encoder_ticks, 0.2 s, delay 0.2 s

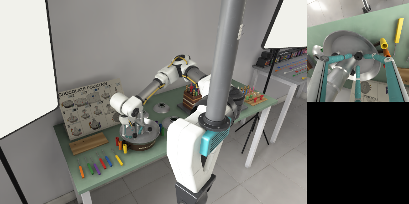R joints 93 33 -113 121 73 -93 53, 505 -164 101, 12 -37 -92, 80 58 -13, 43, tips 0 -29 199, 22 16 199, -24 14 199. Torso joints 398. Base. Camera -227 483 907, 57 -63 -52, -74 -67 1
3104,2428,768,3422,2874,995,2646,43,0,-29,199,22,16,199,-24,14,199,398,0,0,2048

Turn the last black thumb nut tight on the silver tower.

3115,2425,756,3451,2874,997,2552,44,0,-28,199,24,15,200,-24,14,199,397,0,0,2048
